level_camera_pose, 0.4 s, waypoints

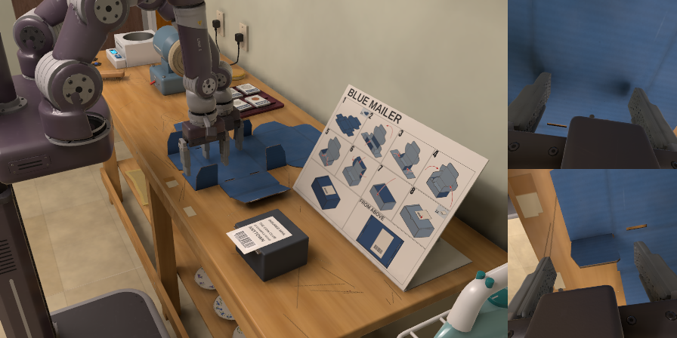R -120 652 1099, 1 100 0, 88 -1 47, 94. L -88 697 1262, 0 100 0, -87 0 -49, 94. Base. Camera 724, 0 52 86, 100 0 0
R470663525501600500588499547094 L478674565500600500413500451094 B500500500

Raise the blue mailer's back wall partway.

R470673525501600501588499547094 L478675565501600500413501451094 B501500500
